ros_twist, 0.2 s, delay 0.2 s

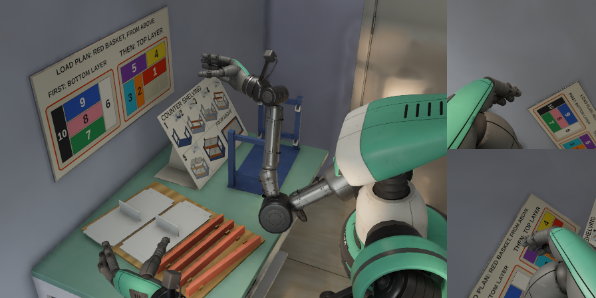R 506 -385 1330, 99 5 12, 5 -100 1, 96, tips 15 -10 124, 21 103 125, 4 104 125, -12 104 122, -28 103 103. L 572 186 1191, 17 -98 5, -98 -17 6, 96, tips 15 12 123, 21 -106 124, 4 -106 125, -13 -107 122, -28 -104 102. Base. Camera 314 899 1886, 9 -84 -54, -99 -10 -2

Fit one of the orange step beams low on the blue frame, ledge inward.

right_twist: {linear: {x: 0.042, y: 0.097, z: -0.165}, angular: {x: -0.31, y: 0.60, z: 0.15}}
right_gripper: {position: 0.060}
right_thumb: {thumb_x: 0.000, thumb_y: 0.030, thumb_z: 0.000}
right_index: {index_x: 0.000, index_y: -0.030, index_z: -0.001}
right_middle: {middle_x: 0.000, middle_y: -0.045, middle_z: 0.000}
right_ring: {ring_x: 0.000, ring_y: -0.045, ring_z: 0.000}
right_little: {little_x: 0.005, little_y: -0.030, little_z: 0.013}
left_twist: {linear: {x: 0.000, y: 0.000, z: 0.000}, angular: {x: 0.00, y: 0.00, z: 0.00}}
left_gripper: {position: 0.096}
left_thumb: {thumb_x: 0.000, thumb_y: 0.000, thumb_z: 0.000}
left_index: {index_x: 0.000, index_y: 0.000, index_z: 0.000}
left_middle: {middle_x: 0.000, middle_y: 0.000, middle_z: 0.000}
left_ring: {ring_x: 0.000, ring_y: 0.000, ring_z: 0.000}
left_little: {little_x: 0.000, little_y: 0.000, little_z: 0.000}
cmd_vel: {linear: {x: 0.000, y: 0.000}, angular: {z: 0.00}}
